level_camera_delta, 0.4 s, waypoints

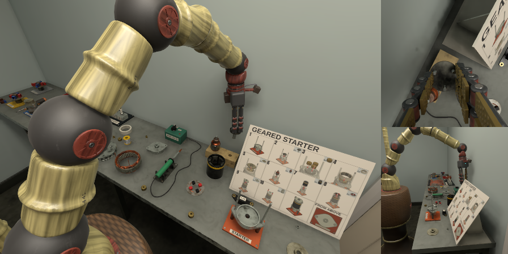R 216 478 662, 17 98 -2, 0 -2 -100, 35. Base. Camera 710, 1 60 80, 100 -2 0

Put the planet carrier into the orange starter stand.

R500405463524498492489 B500500500
